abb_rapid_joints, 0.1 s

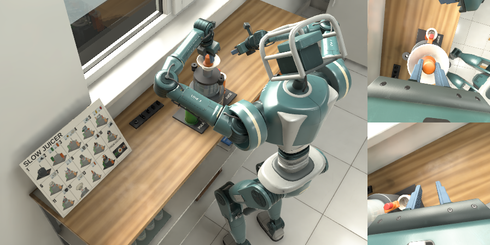R joints 90 47 -94 115 -129 70 70, 542 -166 994, 64 5 -77, 9 -100 1, 36. L joints 106 31 -88 95 -74 83 -5, 475 60 1102, 9 -25 -96, -94 -34 0, 28. Torso joints 399. Base. Camera -565 865 2271, 53 -34 -78, -55 -84 0
T_ROB_R: MoveAbsJ [89.9,47.5,-93.9,114.6,-129.1,70.1,69.9], vmax, fine, tool0;
T_ROB_R: g_MoveTo 36.0;
T_ROB_L: MoveAbsJ [106.1,31.1,-88.0,95.1,-74.2,83.5,-4.8], vmax, fine, tool0;
T_ROB_L: g_MoveTo 28.2;
Set_torso [399.3];
Set_base [0.0,0.0,0.0];

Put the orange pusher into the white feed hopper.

T_ROB_L: g_MoveTo 43.2;
